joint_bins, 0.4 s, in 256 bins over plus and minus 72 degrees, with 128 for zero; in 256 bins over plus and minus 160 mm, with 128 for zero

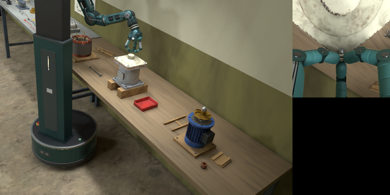R joints 85 23 90 -14 -76 -160, 99 -484 246, 0 0 -100, 27 96 0, 8, tips 0 -12 136, 11 6 136, -10 6 136. Torso joints 834. Base. Camera -1611 -1150 986, 82 25 -51, 37 -92 13

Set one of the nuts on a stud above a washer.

129 127 128 134 131 119 0 128 128 128 128 128 128 128 128 128 128 128 128 128
